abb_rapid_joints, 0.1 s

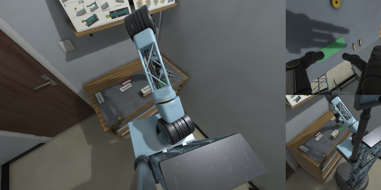R joints -11 52 -31 111 14 22 78, 632 -231 879, -6 -32 -95, -16 -93 32, 52, tips 0 -39 161, 30 122 160, 0 36 163, -30 123 159. Torso joints 601. Base. Camera 4 184 1736, 48 -14 -86, -28 -96 0
MoveAbsJ [-11.0,52.0,-31.1,111.2,14.0,22.2,77.6], vmax, fine, tool0;
g_MoveTo 52.3;
Set_thumb [0.0,-39.2,161.1];
Set_index [30.3,121.8,159.6];
Set_middle [0.0,36.4,163.1];
Set_ring [-30.3,122.7,158.9];
Set_torso [601.4];
Set_base [0.0,0.0,0.0];

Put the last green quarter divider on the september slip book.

MoveAbsJ [-3.1,47.8,-23.0,115.1,8.1,14.3,63.0], vmax, fine, tool0;
g_MoveTo 52.4;
Set_thumb [0.0,-38.7,160.6];
Set_index [30.3,125.5,155.9];
Set_middle [0.0,36.7,163.2];
Set_ring [-30.3,125.2,156.4];
